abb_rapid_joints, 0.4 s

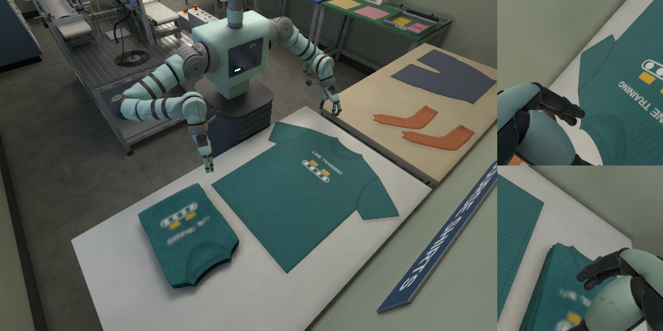R joints 0 78 10 134 92 -108 99, 359 -393 253, -8 5 -100, 90 -42 -9, 65, tips 13 2 105, 18 80 105, 4 78 106. L joints 28 49 -22 133 75 -120 92, 419 218 210, 0 0 -100, -100 0 0, 63, tips 13 -2 105, 17 -77 107, 4 -77 106. Torso joints 316. Base. Camera 884 -634 928, -48 39 -78, 63 78 0
T_ROB_R: MoveAbsJ [-0.4,77.9,10.5,133.9,91.7,-108.1,98.6], vmax, fine, tool0;
T_ROB_R: g_MoveTo 64.8;
T_ROB_R: Set_thumb [12.8,1.6,104.6];
T_ROB_R: Set_index [17.5,79.6,105.5];
T_ROB_R: Set_middle [3.5,78.4,105.6];
T_ROB_L: MoveAbsJ [28.3,48.7,-22.5,132.8,74.7,-119.9,92.2], vmax, fine, tool0;
T_ROB_L: g_MoveTo 62.8;
T_ROB_L: Set_thumb [12.9,-1.7,104.6];
T_ROB_L: Set_index [17.2,-77.4,107.4];
T_ROB_L: Set_middle [3.6,-77.0,105.5];
Set_torso [316.0];
Set_base [0.0,0.0,0.0];

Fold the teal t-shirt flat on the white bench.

T_ROB_R: MoveAbsJ [1.2,63.4,-0.2,129.8,72.1,-98.8,79.9], vmax, fine, tool0;
T_ROB_R: g_MoveTo 53.3;
T_ROB_R: Set_thumb [12.8,7.2,104.6];
T_ROB_R: Set_index [17.5,73.7,105.4];
T_ROB_R: Set_middle [3.5,72.7,105.5];
T_ROB_L: MoveAbsJ [16.0,49.3,-20.7,130.5,60.6,-104.1,78.9], vmax, fine, tool0;
T_ROB_L: g_MoveTo 54.7;
T_ROB_L: Set_thumb [13.0,-7.1,105.0];
T_ROB_L: Set_index [18.2,-75.4,105.2];
T_ROB_L: Set_middle [3.6,-72.0,105.5];
